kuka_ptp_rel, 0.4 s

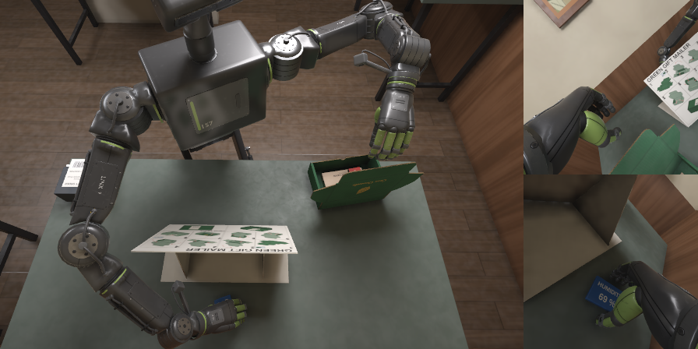R joints 74 39 -109 62 138 -46 -86, 522 -213 795, -1 1 -100, 15 99 1, 77, tips 14 1 125, 21 93 125, 4 93 126, -13 93 122, -27 93 108. L joints 86 95 -60 126 113 -54 -8, 386 285 1188, 25 -22 -94, -72 61 -34, 31, tips 15 -24 124, 21 -70 125, 4 -70 125, -13 -70 121, -27 -72 109. Torso joints 462. Base. Camera 594 -130 1763, -41 21 -89, 45 89 1

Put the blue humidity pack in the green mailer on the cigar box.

R: GRIP(53.7)
R: SET_thumb({thumb_x 0.9, thumb_y 10.8, thumb_z 0.0})
R: SET_index({index_x 0.0, index_y -13.4, index_z 0.1})
R: SET_middle({middle_x 0.0, middle_y -13.1, middle_z -0.1})
R: SET_ring({ring_x 0.0, ring_y -13.8, ring_z 0.1})
R: SET_little({little_x 0.0, little_y -16.0, little_z 1.6})
L: GRIP(30.6)
